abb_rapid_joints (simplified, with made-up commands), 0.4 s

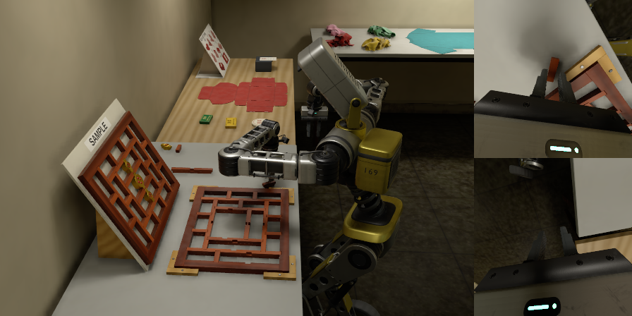R joints 93 87 -83 134 -83 97 -66, 290 -320 97, -1 0 -100, 91 41 -1, 29. L joints 89 20 -90 114 88 -90 -30, 338 18 45, 0 0 -100, -83 55 0, 22. Torso joints 350. Base. Camera -379 1510 1028, 44 -76 -48, -87 -49 -2
T_ROB_R: MoveAbsJ [92.5,87.1,-82.6,134.3,-82.6,97.2,-66.4], v10, fine, tool0;
T_ROB_R: g_MoveTo 29.0;
T_ROB_L: MoveAbsJ [88.5,20.3,-90.5,114.0,88.2,-89.7,-29.7], v10, fine, tool0;
T_ROB_L: g_MoveTo 22.0;
Set_torso [350.0];
Set_base [0.0,0.0,0.0];

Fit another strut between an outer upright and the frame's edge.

T_ROB_L: MoveAbsJ [85.5,20.3,-93.2,113.6,84.2,-87.4,-29.8], v80, fine, tool0;
